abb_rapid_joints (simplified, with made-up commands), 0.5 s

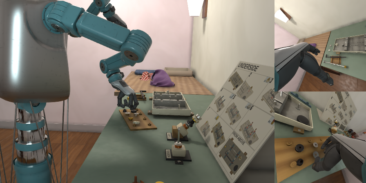R joints 64 58 -100 130 42 -110 164, 307 -331 33, 0 0 -100, 8 -100 0, 21, tips 17 22 106, 17 72 107, 6 44 74. L joints 92 -8 -63 90 44 -115 77, 464 -91 347, 0 0 -100, -100 0 0, 96, tips 15 12 123, 21 -106 124, 4 -106 125. Torso joints 324. Base. Camera -416 -1132 332, 69 70 -19, 72 -70 2
T_ROB_R: MoveAbsJ [63.8,58.4,-99.6,130.3,41.7,-110.0,163.9], v10, fine, tool0;
T_ROB_R: g_MoveTo 21.1;
T_ROB_R: Set_thumb [17.0,21.8,106.2];
T_ROB_R: Set_index [17.1,71.8,107.1];
T_ROB_R: Set_middle [6.3,43.9,74.5];
T_ROB_L: MoveAbsJ [92.3,-8.1,-62.7,89.8,43.8,-115.2,76.6], v10, fine, tool0;
T_ROB_L: g_MoveTo 96.0;
T_ROB_L: Set_thumb [15.2,12.0,123.1];
T_ROB_L: Set_index [21.2,-105.7,124.2];
T_ROB_L: Set_middle [4.1,-106.2,125.3];
Set_torso [324.0];
Set_base [0.0,0.0,0.0];

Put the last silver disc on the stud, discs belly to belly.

T_ROB_R: MoveAbsJ [63.1,57.7,-100.7,128.6,40.5,-108.5,164.2], v20, fine, tool0;
T_ROB_R: g_MoveTo 20.9;
T_ROB_R: Set_thumb [17.1,22.0,106.2];
T_ROB_R: Set_index [17.1,71.7,107.0];
T_ROB_R: Set_middle [6.4,43.9,74.6];
Set_base [-0.1,0.2,0.0];
